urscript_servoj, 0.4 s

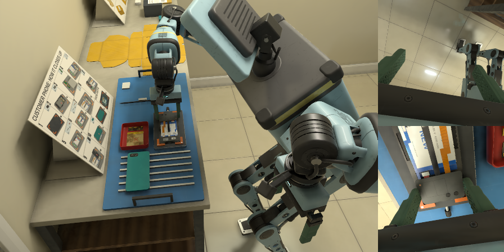R joints 143 50 -103 127 -80 84 -4, 416 -199 857, 0 0 -100, 98 -18 0, 69. L joints 70 125 -5 122 134 -101 24, 277 425 1067, 0 0 -100, 0 -100 0, 110. Torso joints 288. Base. Camera 557 737 1662, -17 -72 -68, -96 27 -4
servoj([2.5014, 0.8672, -1.8049, 2.2143, -1.3912, 1.4644, -0.0761]) # right
rq_move(96) # right
servoj([1.2186, 2.1834, -0.0798, 2.1324, 2.3303, -1.7658, 0.4156]) # left
rq_move(0) # left
set_torso([0.288])
set_base([0.000, 0.000, 0.0000])

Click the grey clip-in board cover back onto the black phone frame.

servoj([2.5003, 0.8651, -1.8025, 2.2192, -1.3916, 1.4646, -0.0688]) # right
rq_move(68) # right
servoj([1.2184, 2.1843, -0.0781, 2.1315, 2.3315, -1.7665, 0.4155]) # left
set_base([0.000, 0.000, 0.0001])
